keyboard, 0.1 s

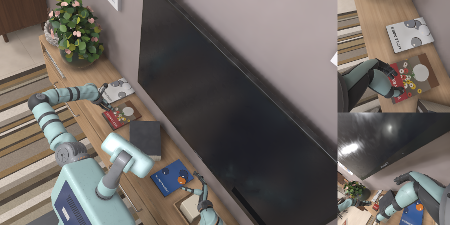R 248 1315 610, -79 9 61, 61 13 78, 81, tips 13 -10 103, 18 89 104, 3 90 105. L -143 1522 1113, 77 61 -16, 48 -73 -49, 31, tips 13 -17 104, 18 -61 106, 4 -61 105. Camera 2176, 10 80 59, 99 -12 0

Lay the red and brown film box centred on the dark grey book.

L> d12 f2 s1 k3 j1
